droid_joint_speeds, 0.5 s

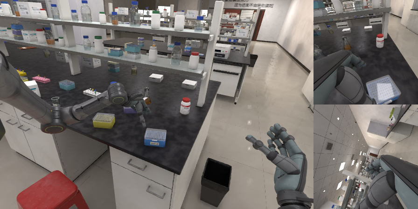R joints 52 7 35 126 -57 -5, 844 -16 364, -14 92 37, 99 15 0, 109, tips 18 -8 148, 25 118 149, 5 118 149, -15 120 144, -33 117 126. L joints 8 31 116 2 -88 82, 609 470 163, 41 -18 -89, -43 -90 -1, 114, tips 18 12 147, 25 -121 149, 5 -124 149, -15 -125 144, -32 -119 125. Torso joints 852. Camera 388 -292 669, 31 83 -47, 95 -32 4

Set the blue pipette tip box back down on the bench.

done
